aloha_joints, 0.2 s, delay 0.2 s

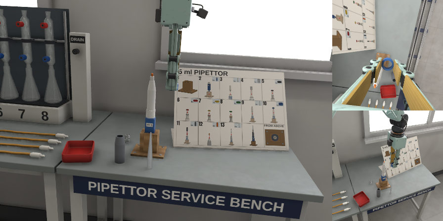R joints -31 44 90 0 47 -151, 753 442 258, -1 0 -100, 3 -100 0, 36. Torso joints 145. Base. Camera 834 -448 430, -10 95 -29, 99 12 5
[-0.547, 0.765, 1.575, 0.009, 0.814, -2.630, 0.21, 0.145, 0.000, 0.000, 0.000]

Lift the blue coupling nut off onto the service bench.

[-0.523, 0.877, 1.577, 0.008, 0.684, -2.404, 0.15, 0.145, 0.000, 0.000, 0.000]
